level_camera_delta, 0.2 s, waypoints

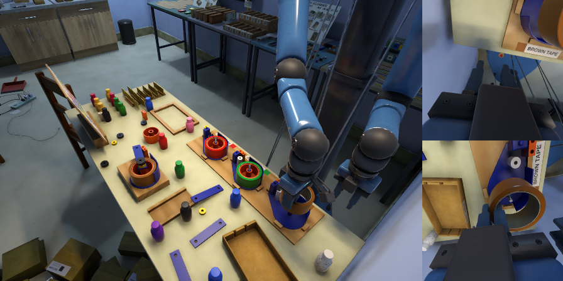R 224 587 402, 0 100 0, 78 0 63, 11. L 397 602 424, 0 100 0, -63 0 78, 35. Base. Camera 694, 0 66 75, 100 0 0

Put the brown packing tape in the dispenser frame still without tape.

R500550500500498500489 L500500500500498500500 B500500500
